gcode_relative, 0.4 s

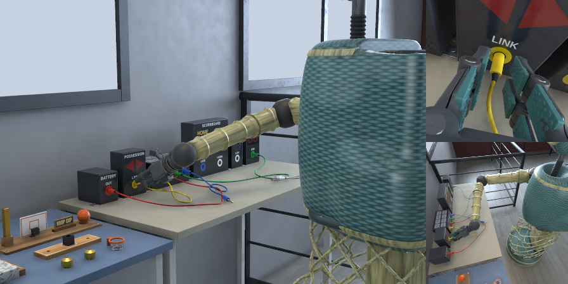R 823 199 61, 84 17 -52, 21 -98 0, 28. Base. Camera -850 1317 515, 74 -65 -15, -66 -75 0

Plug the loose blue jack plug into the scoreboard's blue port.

G91 G1 X-22.8 Y-8.3 Z34.0 A-0.5 B3.1 C7.0 S32.0
